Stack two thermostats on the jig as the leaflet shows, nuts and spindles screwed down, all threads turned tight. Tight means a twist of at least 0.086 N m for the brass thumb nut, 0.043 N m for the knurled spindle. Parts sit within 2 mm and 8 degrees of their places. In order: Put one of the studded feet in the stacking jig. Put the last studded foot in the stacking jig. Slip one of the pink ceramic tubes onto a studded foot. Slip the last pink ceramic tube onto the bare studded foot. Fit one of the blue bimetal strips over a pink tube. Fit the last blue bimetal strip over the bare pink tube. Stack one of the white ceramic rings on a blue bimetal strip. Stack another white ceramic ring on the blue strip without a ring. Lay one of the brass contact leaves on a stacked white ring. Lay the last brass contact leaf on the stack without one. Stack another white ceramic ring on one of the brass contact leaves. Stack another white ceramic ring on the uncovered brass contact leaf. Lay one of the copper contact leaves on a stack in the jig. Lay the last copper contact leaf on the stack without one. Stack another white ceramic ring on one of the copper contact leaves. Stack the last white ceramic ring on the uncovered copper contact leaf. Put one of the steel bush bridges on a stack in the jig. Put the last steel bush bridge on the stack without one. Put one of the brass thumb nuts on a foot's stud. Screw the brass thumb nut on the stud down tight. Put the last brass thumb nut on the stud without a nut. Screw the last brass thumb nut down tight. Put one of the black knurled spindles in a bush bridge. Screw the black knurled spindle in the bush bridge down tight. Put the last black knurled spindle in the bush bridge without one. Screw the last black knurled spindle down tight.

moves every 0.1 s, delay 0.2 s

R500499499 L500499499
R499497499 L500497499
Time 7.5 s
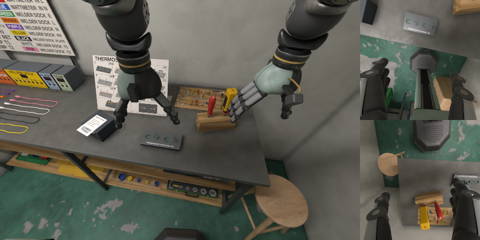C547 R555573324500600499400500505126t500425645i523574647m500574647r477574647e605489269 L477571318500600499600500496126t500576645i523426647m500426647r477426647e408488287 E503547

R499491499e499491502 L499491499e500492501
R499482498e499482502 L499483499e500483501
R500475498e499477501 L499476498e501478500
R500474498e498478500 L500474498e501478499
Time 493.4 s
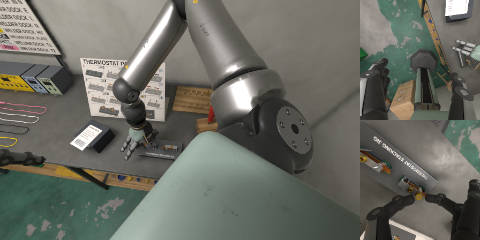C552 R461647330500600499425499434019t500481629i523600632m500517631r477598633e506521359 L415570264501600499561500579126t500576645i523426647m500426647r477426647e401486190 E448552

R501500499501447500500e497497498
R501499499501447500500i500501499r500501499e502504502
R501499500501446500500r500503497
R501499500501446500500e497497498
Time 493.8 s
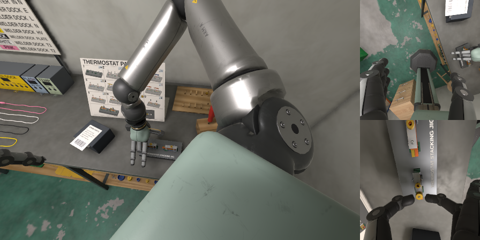C552 R461647330500600500496500400019t500480629i523601631m500517631r477601631e506522359 L415570264501600499561500579126t500576645i523426647m500426647r477426647e401486190 E448552

R501499499501449500500r500503497e500503501
R501499499501466500500r500503497e504506504
R500500499500482500500
R500500499500493500500
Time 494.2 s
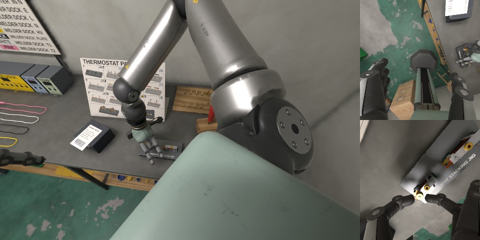C552 R461647330500600500568500427019t500480629i523601630m500517631r477601631e507522359 L415570264501600499561500579126t500576645i523426647m500426647r477426647e401486190 E448552

hold
hold
R501499499500501500500t500502500i500501499m500498500r500502498
R501499500500502500500t500505500m500495500
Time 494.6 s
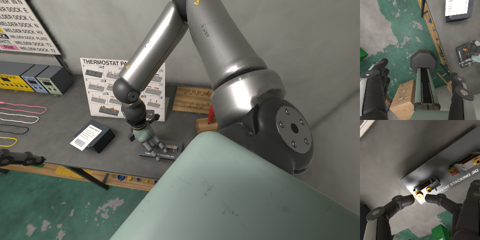C552 R461647330500600500580500440019t500480629i523602630m500517631r477600631e507523359 L415570264501600499561500579126t500576645i523426647m500426647r477426647e401486190 E448552

R500499500500505500500t500505500
R500499499500511500500t500505500m500495500
R501499498500526500500t500504500m500495500
R501499499500540500500t500499500m500499500
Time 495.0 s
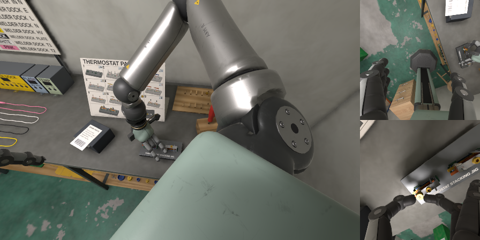C552 R461647330500600500577500437012t500484629i523601631m500514631r477600632e507523360 L415570264501600499561500579126t500576645i523426647m500426647r477426647e401486190 E448552

R501500499499547500500t500502498i500501499m500495497r500502498
R500500499499548500500t500502497i500499501r500500499e505511505
R500500500500548500500t500504498i500498501m500495497r500499500
R501500499500549500500i500498501m500494497
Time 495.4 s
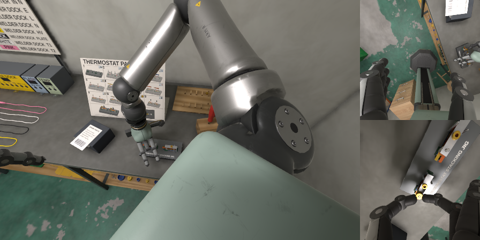C552 R461647330500600499534500406008t500485629i523601631m500511631r477599632e508525361 L415570264501600499561500579126t500576645i523426647m500426647r477426647e401486190 E448552

R501499499500548500500t500505498i500498502m500493497r500501499
R501500499499548500500i500494504r500501499e499501500
R501500499499548500500t500506497i500494505m500491496
R501500499499548500500e499500500
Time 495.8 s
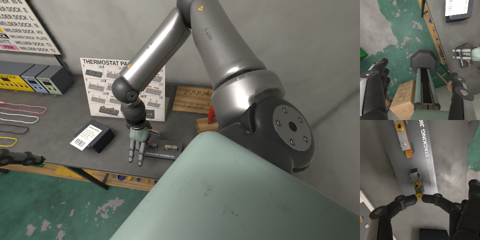C552 R461647330500600500464500407008t500485629i523598633m500511630r477594636e510528362 L415570264501600499561500579126t500576645i523426647m500426647r477426647e401486190 E448552

R501500499500549500500t500507496i500495503m500489494r500502499
R501500499500546500500i500498501r500501499e497500499
R501500499500533500500t500508496i500498501m500488493
R501500499500516500500t500508495i500496502m500487492r500499500
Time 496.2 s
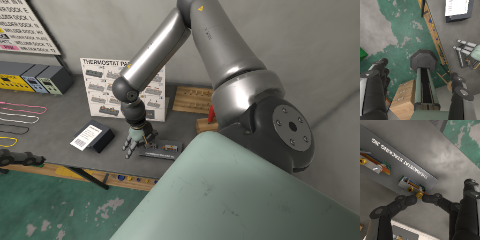C552 R461647330500600500411500454008t500486629i523592638m500511631r477593638e510528362 L415570264501600499561500579126t500576645i523426647m500426647r477426647e401486190 E448552

R501500498500506501500i500495503m500486492r500496503
Rt500509495i500495503r500494504
R501500499499500500500i500495503m500485491r500494504
Rt500510494i500496502m500484490r500497502
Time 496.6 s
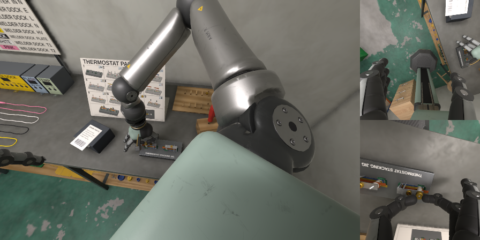C552 R461647330500600500401500485008t500486629i523587640m500511631r477592638e510528362 L415570264501600499561500579126t500576645i523426647m500426647r477426647e401486190 E448552

R501500499500500500500i500496502m500483490r500497501
hold
Rt500508495i500498501m500486492r500499501
R500500498500499500500t500503499i500501500m500495498r500502500
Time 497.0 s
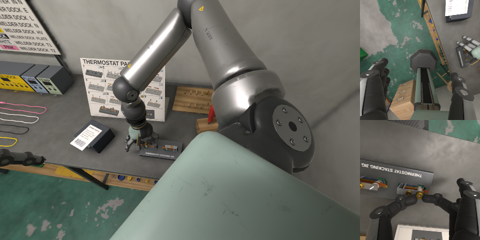C552 R461647330500600500401500485008t500486629i523582643m500511631r477585642e510528362 L415570264501600499561500579126t500576645i523426647m500426647r477426647e401486190 E448552

Rt500499500m500501500
R501500499500498500500i500501499
R501500499500495500500t500498500r500502499
R500499499500490500500m500502500r500503498
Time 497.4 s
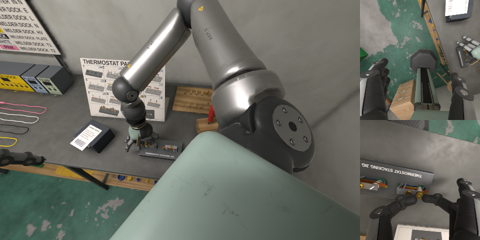C552 R461647330500600499401500485008t500485629i523582643m500511631r477587641e510528362 L415570264501600499561500579126t500576645i523426647m500426647r477426647e401486190 E448552

R500499499501483500500t500496500m500504500
R500499499501470501500t500496500i500507496m500506500r500504497
R500499499501459500500i500511493r500505496
R501499499501454500500i500512492m500502500r500507495
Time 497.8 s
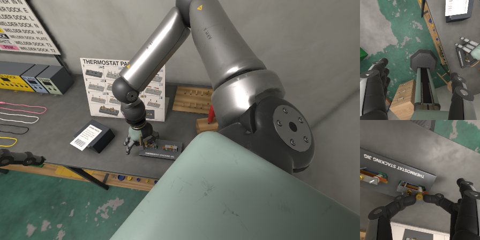C552 R461647330500600500406500465014t500483629i523582643m500514630r477589640e509527361 L415570264501600499561500579126t500576645i523426647m500426647r477426647e401486190 E448552

R501499499500454500500i500510493r500509493
R501499499500455500500i500507495r500508493
R500499499501454500500i500505497e495496497
R500499499501454500500i500504497
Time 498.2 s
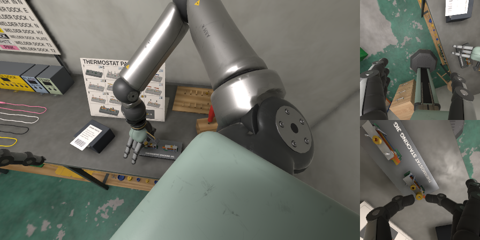C552 R461647330500600499450499414019t500481629i523596634m500518631r477598633e508523360 L415570264501600499561500579126t500576645i523426647m500426647r477426647e401486190 E448552

R501499499501453500500i500504497r500505496e499501500
R501499499501454500500e502504502
R501500499501454500500r500503497
R501500500500453500500r500503497
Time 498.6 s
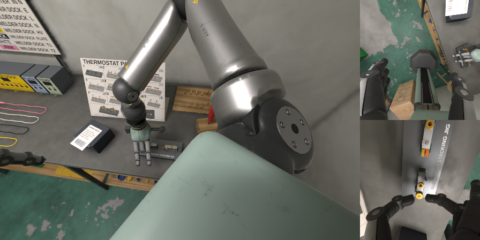C552 R461647330500600500517500401020t500480629i523601630m500518631r477599633e507522359 L415570264501600499561500579126t500576645i523426647m500426647r477426647e401486190 E448552

R501499500500456500500r500503497e500498500
R500499499501470500500e503506504
R501499499501483500500
R501499500500494500500
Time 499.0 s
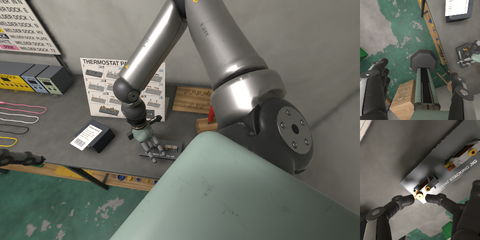C552 R462647330500600499573500432020t500480629i523602629m500518631r477599632e507521359 L415570264501600499561500579126t500576645i523426647m500426647r477426647e401486190 E448552

hold
Rr500504496
hold
Rt500502500m500498500r500503497
R500500499500501500500t500505500m500495500
R500500499500502500500t500505500m500495500e501504502
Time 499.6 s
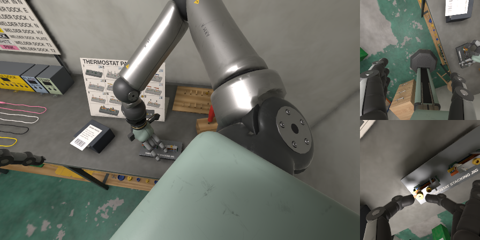C552 R462647330500600499579500439020t500480629i523602629m500518631r477600632e507522359 L415570264501600499561500579126t500576645i523426647m500426647r477426647e401486190 E448552

R501499499500505500500t500504500m500495500r500503497
R501499499500510500500t500504500m500495500
R501499499500525500500m500495500
R501499499500540500500t500499499m500499499
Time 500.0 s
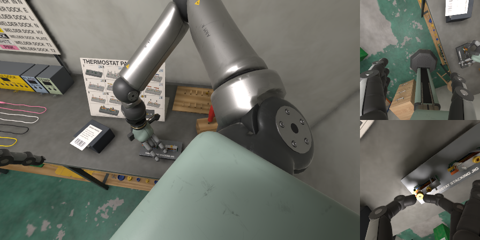C552 R461647330500600499577500436010t500485629i523602629m500513631r477599632e508523360 L415570264501600499561500579126t500576645i523426647m500426647r477426647e401486190 E448552

R500500499500547500500t500503497i500498502m500493496r500502498
R500500499500548500500t500507495i500494505m500488492r500499500e502510504
R500500499499548500500t500511493m500484489r500496503
R500500499499548500500i500494505r500495504
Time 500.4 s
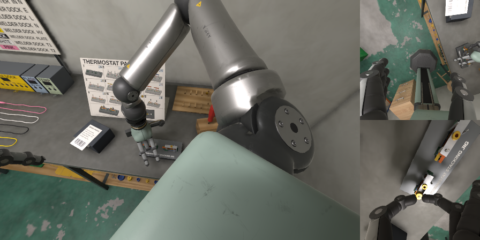C552 R461647330500600500535500406009t500485629i523602630m500511631r477599633e508525361 L415570264501600499561500579126t500576645i523426647m500426647r477426647e401486190 E448552

R501500499500548500500t500511493i500494505m500483489r500497503e498503500
R501500499500547500500i500494505r500498501
R501500499499549500500i500494504r500498501e498500499
R501500499499548500500r500496503
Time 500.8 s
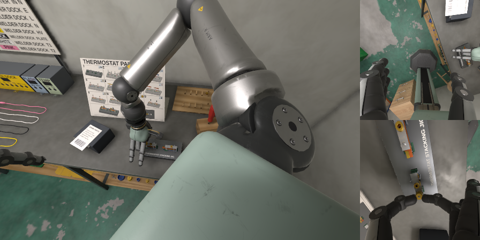C552 R461647330500600500464500407008t500485629i523595636m500511631r477591638e510528362 L415570264501600499561500579126t500576645i523426647m500426647r477426647e401486190 E448552

R501500499499549500500i500497502r500494503e498500499
R501500499500546501500i500496503r500496502
R501500499500531501500
R501500498500517500500i500499501r500497502
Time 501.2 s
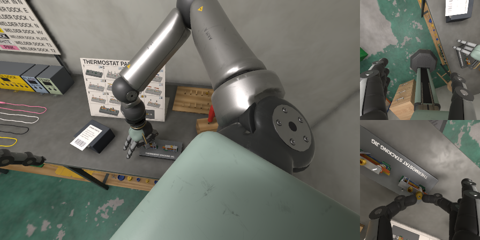C552 R461647330500600499411500455008t500485629i523589640m500511631r477587641e510528362 L415570264501600499561500579126t500576645i523426647m500426647r477426647e401486190 E448552

R501500498500507500500i500502499r500496502
hold
R501500499
Rr500498501
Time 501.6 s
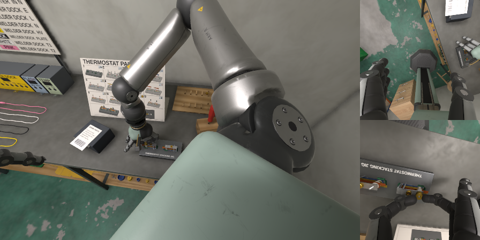C552 R461647330500600500401500485008t500485629i523587641m500511631r477583643e510528362 L415570264501600499561500579126t500576645i523426647m500426647r477426647e401486190 E448552

R501500499500500500500t500513492m500480487
R501500499500503500500t500514492m500479486
R501500499500506500500m500478485r500499500
R501500499500508500500t500514491e498498499
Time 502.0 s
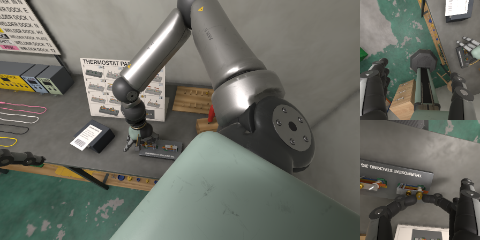C552 R461647330500600500401500486008t500485629i523589640m500511631r477580645e510528362 L415570264501600499561500579126t500576645i523426647m500426647r477426647e401486190 E448552

R501500499500508500500r500499500
R501500498500508500500
R501500498499508500500
R501500499499508500500
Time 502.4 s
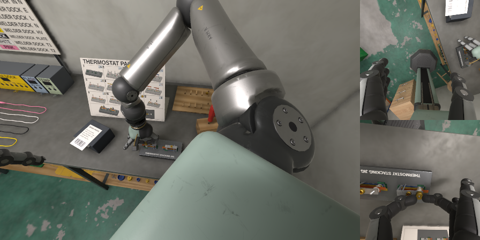C552 R461647330500600500400500498008t500485629i523589640m500511631r477578645e510527362 L415570264501600499561500579126t500576645i523426647m500426647r477426647e401486190 E448552

R501500499500508500500
R501500499500508500500
R501500498500508500500
R501500499500508500500
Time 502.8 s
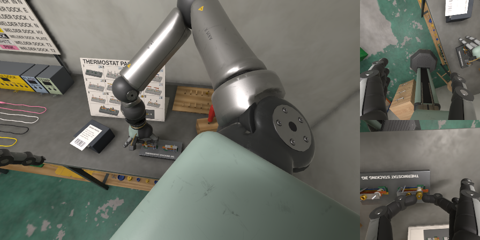C552 R461647330500600500400500510008t500485629i523589640m500511631r477578645e510528362 L415570264501600499561500579126t500576645i523426647m500426647r477426647e401486190 E448552

R501500499500508500500e497498499
R501500499500508500500
R501500498500508500500
R500500498500508501500
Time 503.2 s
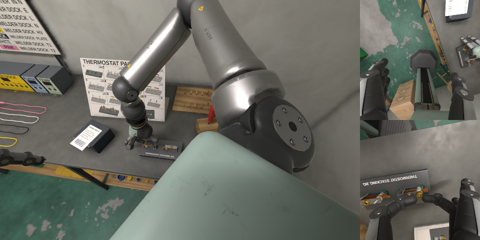C552 R461647330500600499402500522008t500485629i523589640m500511631r477578645e510528362 L415570264501600499561500579126t500576645i523426647m500426647r477426647e401486190 E448552

R500500499500508501500
R501500499500508500500
R500500499500508500500
R500500498500508500500
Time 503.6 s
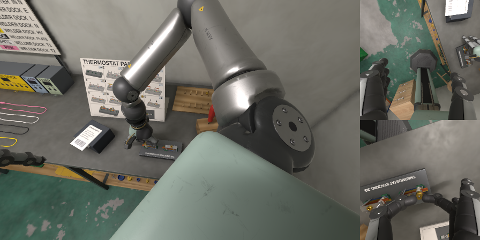C552 R461647330500600499406500534008t500485629i523589640m500511631r477578645e510528362 L415570264501600499561500579126t500576645i523426647m500426647r477426647e401486190 E448552

R500500498500508500500
R501500499500508500500
R501500499500508500500
Re498498499
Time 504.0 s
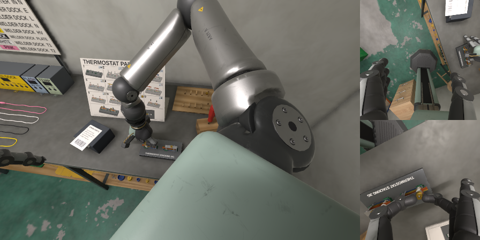C552 R461647330500600499410500544008t500485629i523589640m500511631r477578645e510528362 L415570264501600499561500579126t500576645i523426647m500426647r477426647e401486190 E448552

R500500499500502500500
hold
hold
hold
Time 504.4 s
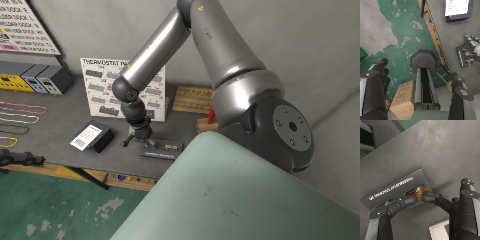C552 R461647331500600499413501550008t500485629i523589640m500511631r477578645e510527362 L415570264501600499561500579126t500576645i523426647m500426647r477426647e401486190 E448552

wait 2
Rt500508495m500487492
R500499498500499501500t500501500m500498500
R500499498500497501500t500499500m500501500
R500500499500495500500
R501500499501490500500t500498500m500502500
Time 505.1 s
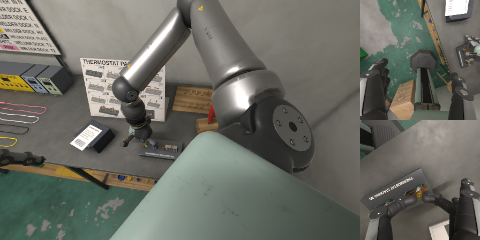C552 R461647330500600499413500550008t500485629i523589640m500511631r477578645e510527362 L415570264501600499561500579126t500576645i523426647m500426647r477426647e401486190 E448552

R500499499501483500500t500498500m500502500
R500499499500473500500t500495500m500505500
R500499499500464500500t500496500i500507495m500505500r500512494
R500499499501460500500t500498500i500510492r500514492
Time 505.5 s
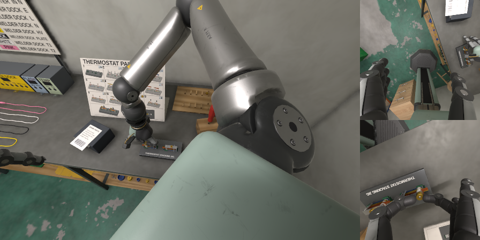C552 R461647330500600500407500536011t500484629i523589640m500513631r477578645e509527361 L415570264501600499561500579126t500576645i523426647m500426647r477426647e401486190 E448552

R501499499501460500500i500509493r500514492
R501499499501460500500i500507494r500513491e497496498
R500499499500462500500i500507494r500511492
R501499499500473500500i500507494r500507494
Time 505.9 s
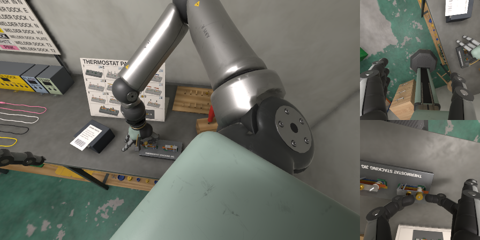C552 R461647330500600500402500480019t500481629i523595636m500517631r477591638e507524360 L415570264501600499561500579126t500576645i523426647m500426647r477426647e401486190 E448552

R501499499500485500500i500504496
Ri500504497r500502498
hold
hold
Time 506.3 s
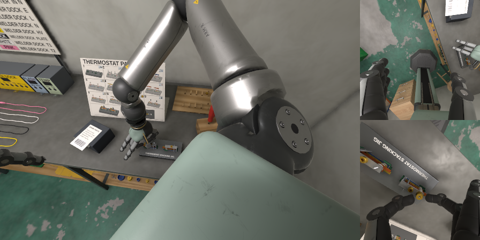C552 R461647330500600499419500441020t500481629i523601631m500518631r477601630e507522359 L415570264501600499561500579126t500576645i523426647m500426647r477426647e401486190 E448552

Rt500504500m500496500
Rt500505500m500495500
Rt500505500m500495500
Rt500504500m500494500
Rt500504500m500495500
